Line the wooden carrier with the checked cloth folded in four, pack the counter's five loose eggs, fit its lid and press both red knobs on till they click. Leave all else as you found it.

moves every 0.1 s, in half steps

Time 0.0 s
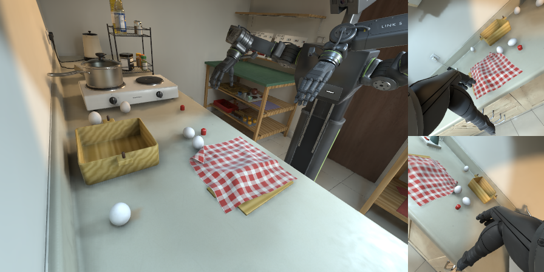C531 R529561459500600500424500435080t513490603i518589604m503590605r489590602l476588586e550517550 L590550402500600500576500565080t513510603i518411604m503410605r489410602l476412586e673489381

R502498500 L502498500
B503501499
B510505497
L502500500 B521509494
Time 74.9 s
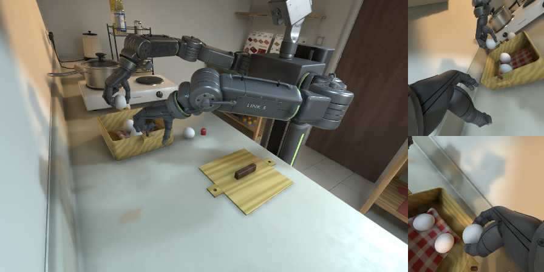C531 R433568412500600500428500431036t513514605i520563605m506563605r491536547l482535542e490530493 L473567360473596503590527466063t513498605i520423606m505423605r492466555l482467550e579539359

R520510470 L514504532500490498500e514480494
R531524446 L525506556502480494500
R539536431500500502500 L533508576504472490500
R535562435e519526440 L541510595504466488500
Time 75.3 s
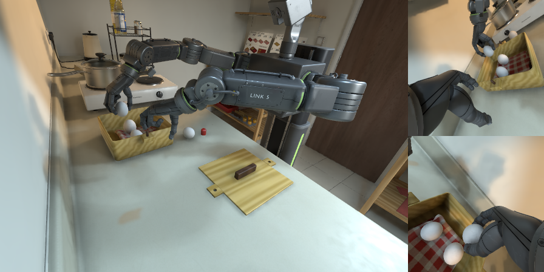C531 R437573403500600500428500431036t513514605i520563605m506563605r491536547l482535542e491532487 L477569369476597500594523477063t513498605i520423606m505423605r492466555l482467550e583534357

R527580454 L546512607504462486500
R516586476 L548514613506460484500
R508580492500500500500 L548514615506460484500
R504562500 L548514615506458484500
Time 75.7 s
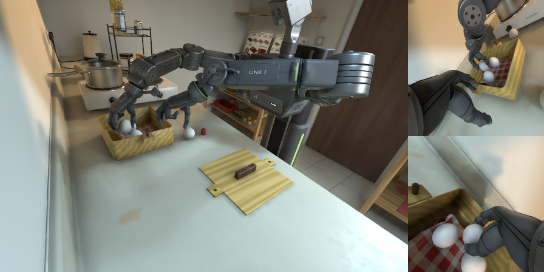C531 R440587398500600500428500431036t513514605i520563605m506563605r491536547l482535542e493537481 L485571387485599498599515499063t513498605i520423606m505423605r492466555l482467550e585522360

R502546504 L548514613506458484500e469450542
L548516611506458484500e459454549
R502510504 L544518605506460486500e453462553
L535528585504462486500
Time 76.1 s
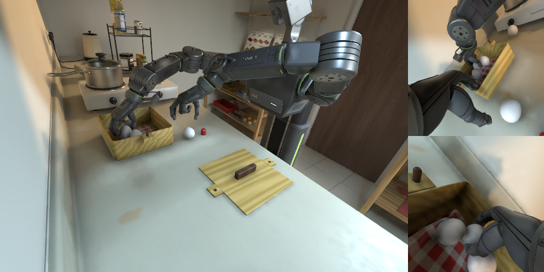C531 R440591399500600500428500431036t513514605i520563605m506563605r491536547l482535542e492540481 L493574405493600498597507523063t513498605i520423606m505423605r492466555l482467550e579514368

L525540560504466488500
L515542534504474490500
R504498500 L508538516502482492500
L504524506
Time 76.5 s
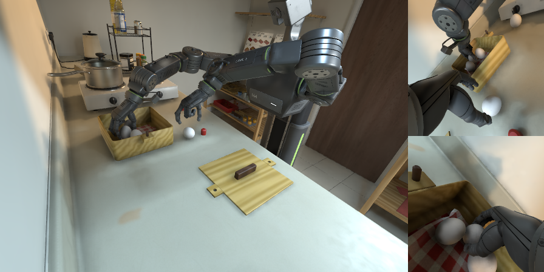C531 R440592399500600500428500431036t513514605i520563605m506563605r491536547l482535542e492540481 L495581411499600499593501537063t513498605i520423606m505423605r492466555l482467550e573513373

L504512502500496498500
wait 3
R502498502
hold
L502498500
hold
hold
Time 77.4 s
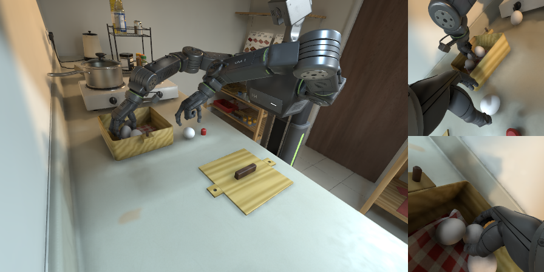C531 R440591399500600500428500431036t513514605i520563605m506563605r491536547l482535542e492540481 L495582411500600499592500538063t513498605i520423606m505423605r492466555l482467550e572514373

R504500502t500510498i500495499m500495499 L502504498500490500500t500497500i500503500m500504500
R504502502t499500500i500499500m500499500 L500512498502482500500
Rt500499500i500501500m500501500 L500524498502476500500t500501500i500499500m500501500
R502498502t500499500i500502500m500502500 L500532500502478500500t500495500i500502500m500503500r500500499l500500499
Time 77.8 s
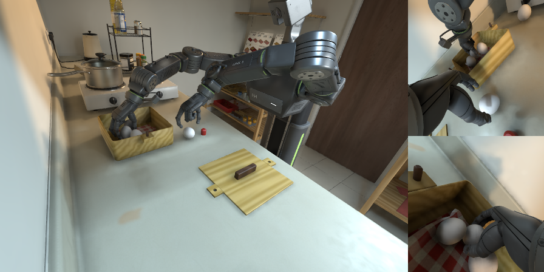C531 R440592399500600500428500431039t513512605i520564605m506564605r491536547l482535542e492540481 L495585411500600500588500547059t513497605i520425606m505426605r492466555l482467550e571515374

R502482502500498500500t501499500i500503500m500503500 L502540500500484500500t500499500i500501500m500501500r500500501e478516512
R502462502t500498500i500503500m500503500 L502544500t500497500i500501500m500502500r501500500e480518508
R500434510500494500500t500493500i500508500m500508500r500499503l500499503 L502544502t500490500i499505500m500505499r500500498l501500498
R496416522500492500500t500490500i500511500m500511500l500499502 L504540502t500499500i499500500m500501500r500499500l501500500
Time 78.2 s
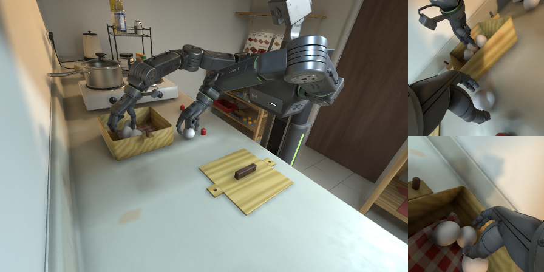C531 R439585399500600500429500430049t513508605i520570605m506570605r491535548l481535544e492538482 L495592411500600500586500551049t513490605i520428606m505430605r492466554l482467549e567517376

R487418552500486500500r500498506l501498505 L504526502t500502500m500498500r500500501
R475432582500480500500t500495500r500499503l500499502 Li500498499l500500501
R466458611500476500500l501498503e473488596
R460476623500476500500r500500502l501499502e475496600 Li501500500
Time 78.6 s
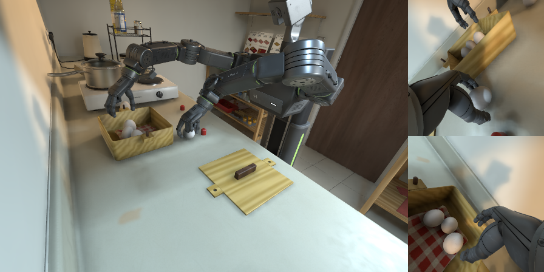C531 R435575412499600500437500422063t513501605i520577605m506577605r491534552l482533547e489534493 L495595411500600500586500551055t513494605i519427605m505427605r492466556l482467550e566519375

R460490629500476500500l501499502
R460494629500476500500
R460494629500476498500r500500502l500500501
R458494629500476498500
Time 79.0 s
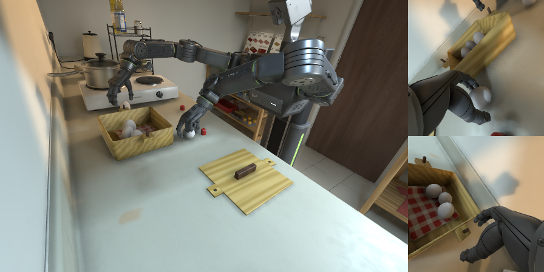C531 R427574434499600500449500414063t513501605i520577605m506577605r491534554l482532549e486535510 L495595411500600500586500551055t513494605i520427606m505426605r492466556l482467550e566519375

R460494627500478500500 L502498500
R460496625500478500500l500501501
R466510611502478500500e503516540
R471526590502478500500
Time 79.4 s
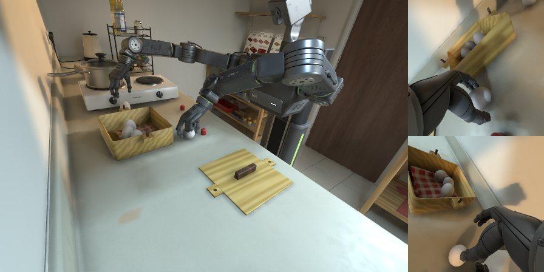C531 R420574454500600500460499408063t513501605i520577605m506577605r491534555l482533550e486539521 L495594411500600500586500551055t513494605i520427606m505426605r492466556l482467550e566519375

R483538558502482500500
R492538530500488500500
R500526510
hold
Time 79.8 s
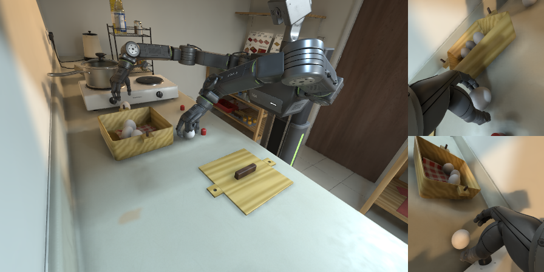C531 R418580460500600500467500406063t513501605i520577605m506577605r491534555l482533550e486542524 L495595411500600500586500551055t513494605i520427606m505426605r492466556l482467550e566519375

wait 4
R504498498
hold
hold
R506514496500498500500t500502500i500499500 L502500500t500497500i500504500m500505500
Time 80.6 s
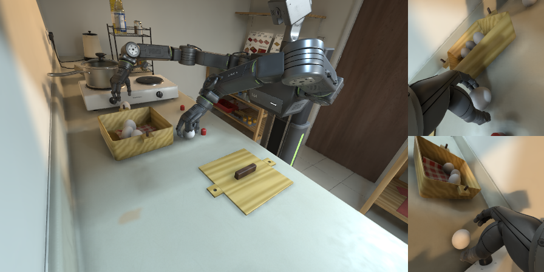C531 R418580460500600500467500406063t513501605i520577605m506577605r491534555l482533550e486542524 L495594411500600500586500551055t513494605i520427606m505426605r492466556l482467550e566519375

R508532494t500505500i499497500m500497500 L502502498
R508548494502498500500t500501500m500498500 Li500504500m500505500
R506552496t500502500 Lt500498500i500505500m500505500
R506548498t500510500i500494500m500495499r500500499l500500499 L504500500t500497500i500505500m500505500
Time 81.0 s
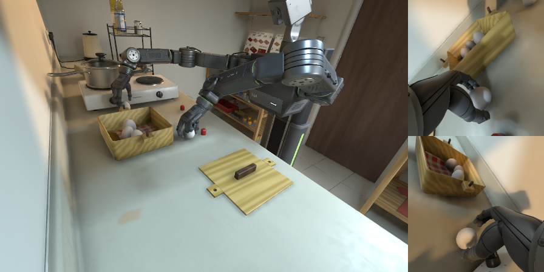C531 R419587459500600500468500405058t513504605i519574605m506575605r491534555l482533550e486545523 L495595411500600500586500551047t513492605i520432606m505432605r492466556l482467550e566519375

R504540498t500502500i500498500m500499500r501500500l501500500 Li500505500m500505500
R504526500t500499500i500501500r500500501 Lt500497500i500505500m500505500
R504512500r500500501 Lt500497500i500506500m500505500
Lt500496500i500506500m500505500
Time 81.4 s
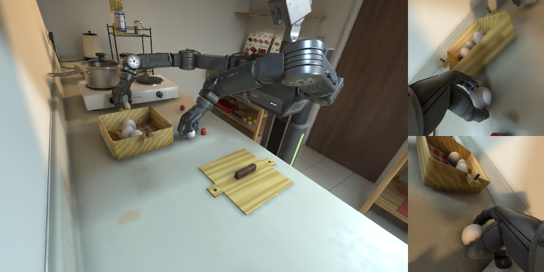C531 R419593459500600501468501405055t513506605i519573605m506574605r492534556l483533550e486548523 L495595411500600500586500551039t513489605i520438606m505438605r492466556l482467550e566519375

L502496500t500497499i500502499m500501499
L502482500500502500500t500490499i499504499m500503499r500500498l500500499
L502464500500506500500t501482497i499506498m500506498l500500498
L502438498500514500500t501481497i499508499m500508498r500500497l501500498
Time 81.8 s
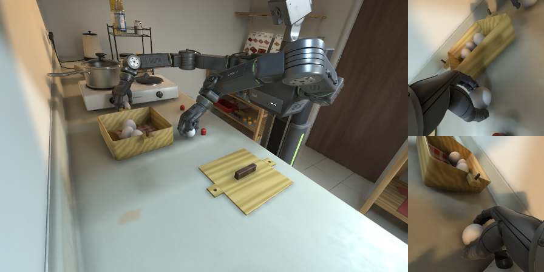C531 R419593459500600501468501405056t513505605i519574605m506574605r492534556l483533550e486548524 L495593411500600500586500551036t513488605i520439605m505439605r492466554l482467549e567518375

L498416496500520502500t501481496i499511498m500510497l501500498e532466492
L486402490500524502500r500500498l501500498e534464493
L472400484500528500500r500500498l500500498e528472494
L454412475500534500500r500500498l500500498e514492494
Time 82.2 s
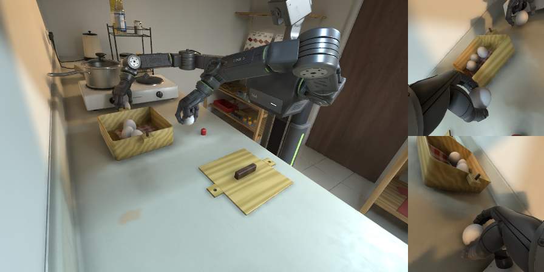C531 R419593459500600501468501405056t513505605i519574605m506574605r492534556l483533550e486548524 L493578410500600500592500539035t513488604i520439605m506440605r492466552l483467546e572513374

L438430467500538500500e498512494
Re500494494 L419454457500542502500t502481497r499500498l500500498e480532496
L405472449500542502500e462550505
L395486444500542502500r500500498l500499499e444564515
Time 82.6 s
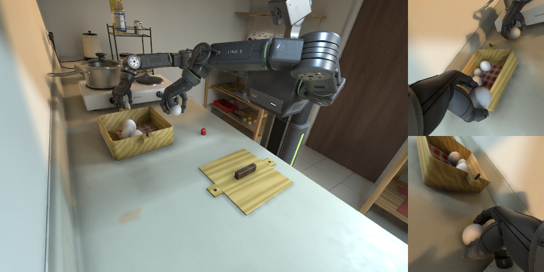C531 R419593459500600501468501405056t513505605i519574605m506574605r492534556l483533550e486548524 L480569404501600500599499517035t513488604i520439605m506440605r492467550l482467544e571516373

L391494444500542502500e432574531
L397498448500538502500e425574547
L411500453500534502500r500499499l500499499
L433502463500526502500
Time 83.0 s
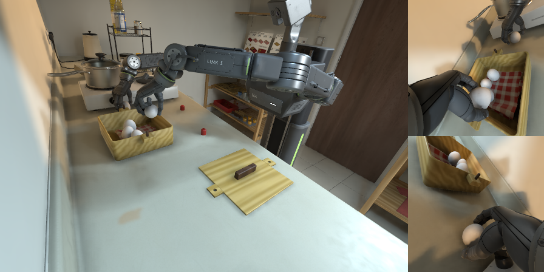C531 R419593459500600501468501405056t513505605i519574605m506574605r492534556l483533550e486547524 L462568395501600501600499494035t513488605i520439605m506440605r492466549l482466544e559527380

L456502475500518502500
L478502486498510502500
Lr499499499l500499500
hold
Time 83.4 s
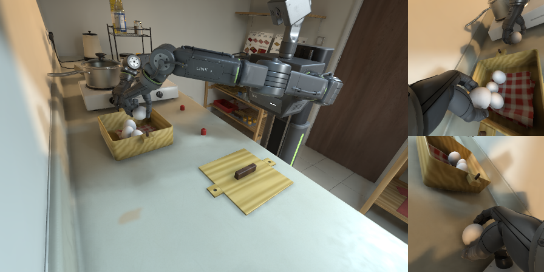C531 R419593459500600501468501405056t513505605i519574605m506574605r492534556l483533550e486547524 L456568391500600500599500486035t513488605i520439605m506440605r492465548l482465543e553532387

hold
L504500500
hold
hold
hold
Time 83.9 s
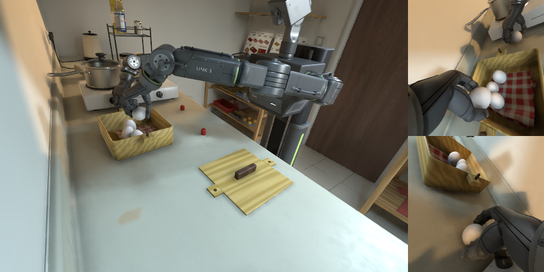C531 R419593459500600501468501405056t513505605i519574605m506574605r492534556l483533550e486547524 L455568391500600500599500486035t513488605i520439605m506440605r491465547l482465543e553533387

hold
L506498500t503480497r500499499
L508498500
hold
L508498500
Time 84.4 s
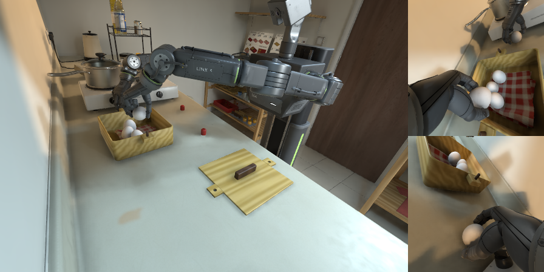C531 R419593459500600501468501405056t513505605i519574605m506574605r492534556l483533550e486547524 L456568391500600500599500486035t514488605i520439605m506440605r491464547l482465543e553532387

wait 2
L506498500
hold
Rt500504500i500495500m500495500 L506500508500502500500t500480496
R504500500 L504504524500508502500
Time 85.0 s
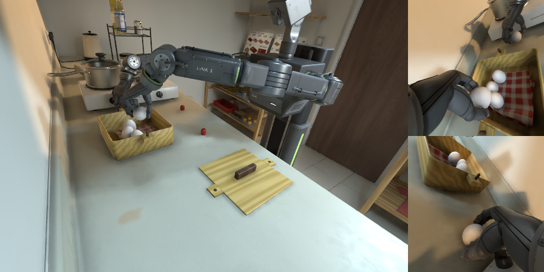C531 R419593459500600501468501405055t513505605i519573605m506573605r492534556l483533550e486547524 L456568391500600500599500486035t514488605i520439605m506440605r491464547l482465543e553532386

Ri500495500m500495500 L505512548500516502500
R504502500t500504500i500495500m500495500 L503518574502524500500
Ri500495500m500495500 L501526592502530500500
Rt500504500i500495500m500495500 L502534602502536500500
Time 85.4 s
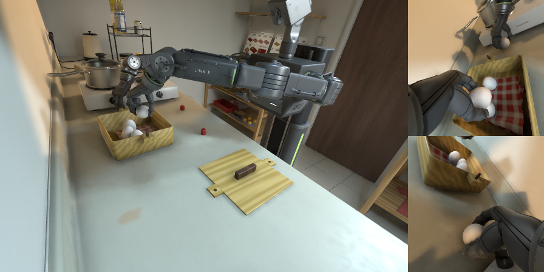C531 R419593459500600501468501405043t513510605i519566605m506566605r492534556l483533550e486548524 L456571402500600500597500475035t513488605i520439605m506440605r491464547l482465543e552534388

Rt500504500i500495500m500495500 L503552592500532500500e480528528
Rt500499500i500495500m500499500 L505572566
Rt500503500i500499500m500498500 L505584540
Rt500511499i500497500m500496499r500500498l500500499 L504582518
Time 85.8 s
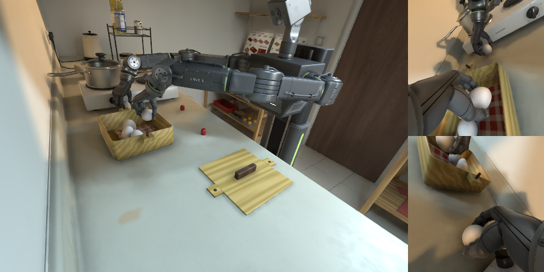C531 R419594459500600501468500405041t513510605i520563605m506564606r492534556l483533550e486548524 L456582415500600500592500461035t513488605i520439605m506440605r491464547l482465543e550539391

R504488498t501519497i500494499m499492498l500500498 L504566506
R504474500t501519496i499492498m499491497r500500497 L504550500
R508452492t501520496i499489498m499489497l500500498 L506532498
R518434480m500488497r500500498l500500498 L506516498500500502500
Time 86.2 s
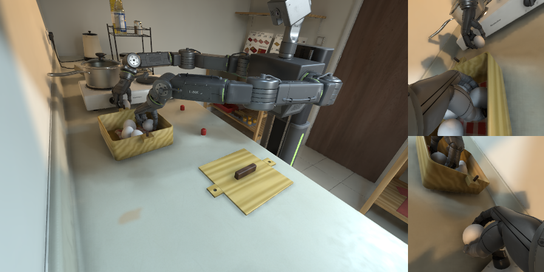C531 R419590458500600500468500405038t513513605i520563605m505563605r492534553l482533548e486546524 L455592415500600500592500461035t513488605i520439605m506440605r491464547l482465543e550544390

R531420460r500500498
R541412441r500500498l501500498
R547414431
R545422433m500489497r500500498l500500498e501458466
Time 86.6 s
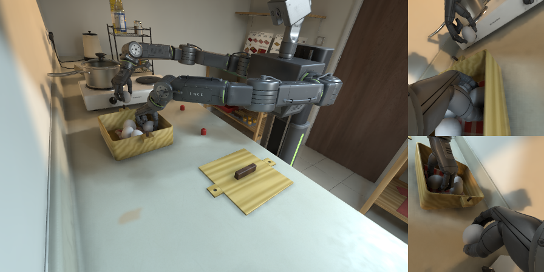C531 R424577450500600501468500405037t513513605i520562605m505563606r492534551l483533546e486540521 L456593415500600500592500461035t513488605i520439605m506440605r491464547l482465543e550545390

R539436445
R529450458
R520468474r500501498l500501499
R512482486
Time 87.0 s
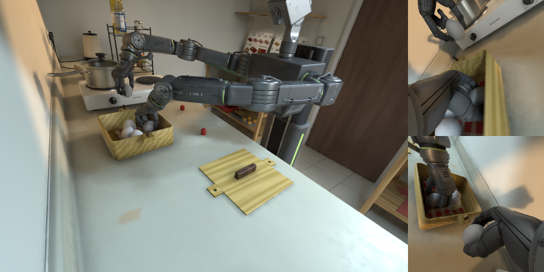C531 R429568442500600501468501405037t513513605i520562605m505563606r492534549l482533544e486535518 L456593415500600500592500461035t513488605i520439605m506440605r491464547l482465543e550545390

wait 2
Rr500501499l500501499
hold
L504498500t501485497i499508498m499507498
L504500500t500495500i500503500m500502500
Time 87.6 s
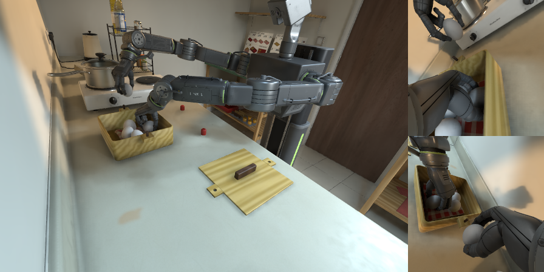C531 R430567442500600501468501405037t513513605i520562605m505563606r492535547l482535543e486535517 L456593415500600500592500461035t513488605i520439605m505440605r491464547l482465543e550545390

L504502500t500501500i500499500m500499500
Lt500501500i500498500
R506498498 L504498500t500501500i500498500m500498500
R512498486500496500500 L504480500500502500500t500502500i500498500m500498500
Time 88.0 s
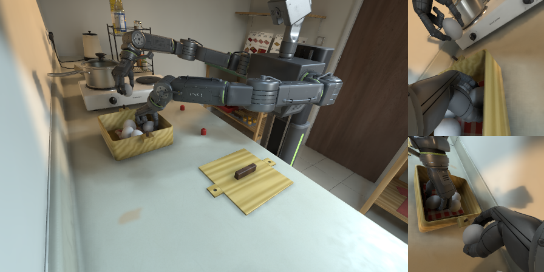C531 R430567442500600501468501405037t513513605i520562605m505563606r492535547l482535543e486535517 L455593415500600500592500461039t513490605i521438605m505438605r491464547l482465543e550545390

R518498470500492500500 L506460500500504500500t500505500i500493500m500493500r500501501l500501501
R529500446500484500500 L510430496502506502500t500507500i500490500m500490500l500500502
R539500425500478500500 L518408490502508502500t500504500i499492500r500500504l500501503e510460490
R547500407500472502500 L540402475504512504500t500501500r500501503l501502504e529452460
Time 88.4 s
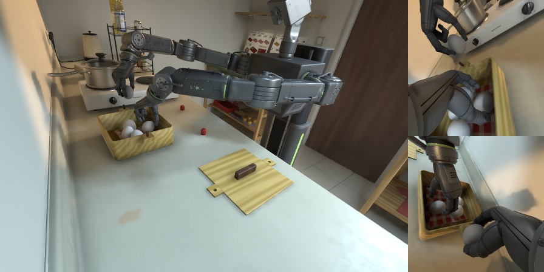C531 R433568434500600501475501403037t513513605i520562605m505563606r492535547l482535543e486535512 L456584415499600501591501459054t513496605i521429606m505429605r491465548l481465545e551541389

R552500397500470502500 L563410461504516504500t500499500r500501506l501502504
R553502399500470500500 L589438443504520506500
R549502409500474500500 L607468430504520506500t500499500r500500504
R537502431498480500500 L617496424504520504500l500500502
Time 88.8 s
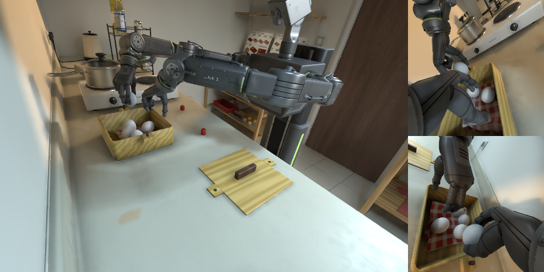C531 R441568418500600501491501400037t513513605i520562605m505563606r492535547l482535543e488536497 L468572407496600503586505450054t513495605i520428606m505428605r491466554l482467549e561535374

R527500452498486500500 L621510424504520504500e607520400
R516500474 L621518424504520502500e605524414
L621520426504520502500e611528424
L621522424504518502500e613534434
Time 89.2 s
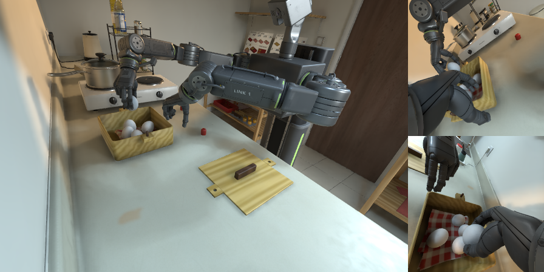C531 R444568411500600500498500400037t513513605i520562605m505563606r492535547l482535543e489537491 L488575394494600505580508441054t513494605i520428606m505428605r491466555l482467550e580538359

L621522424504518502500e613536444
L621522424504518502500e613536454
L619522424504520502500e611536464
L619522424504520504500e612532472
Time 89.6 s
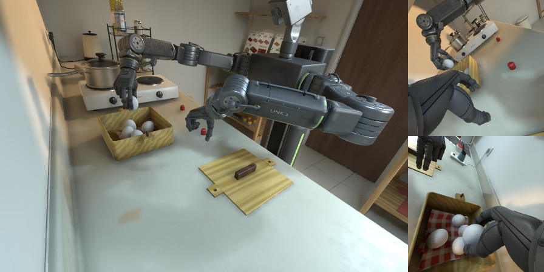C531 R444568411500600500498500400037t513513605i520562605m505563606r492535547l482535543e489537491 L507578381492599508573512433054t513494605i520428606m505428605r491466555l482467550e599544350

L619522424504520504500e606526484
L619522424504518502500
R504498504 L619522424504518502500
L611520428504518502500
